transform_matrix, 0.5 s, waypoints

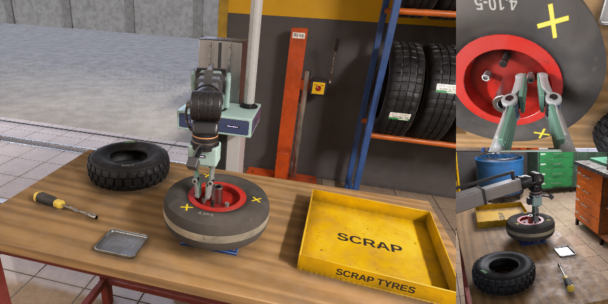R 850 208 137, 0 0 -100, 5 -100 0, 14. Base. Camera 1614 427 586, -90 -19 -39, -23 97 5
matrix: 0.999 0.048 -0.001 0.850 0.048 -0.999 -0.003 0.208 -0.001 0.003 -1.000 0.137; gripper: 0.014
base: 0.000 0.000 0.000

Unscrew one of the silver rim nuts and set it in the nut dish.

matrix: 0.412 -0.911 -0.002 0.850 -0.911 -0.412 -0.001 0.209 0.000 0.002 -1.000 0.137
